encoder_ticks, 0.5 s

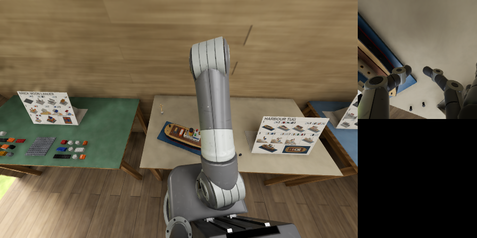R joints -9 40 -31 116 24 36 12, 527 -158 145, 2 -6 -100, 41 -91 6, 25, tips 0 -25 176, 30 125 157, 0 23 179, -30 124 157. Torso joints 888. Base. Camera 11 147 926, 57 -7 -82, -12 -99 0
1942,2502,1692,3363,2326,2456,2184,25,0,-25,176,30,125,157,0,23,179,-30,124,157,888,0,0,2048

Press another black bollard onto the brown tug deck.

1939,2503,1691,3363,2325,2455,2188,25,0,-25,175,30,124,157,0,23,179,-30,124,158,888,-30,2,1961
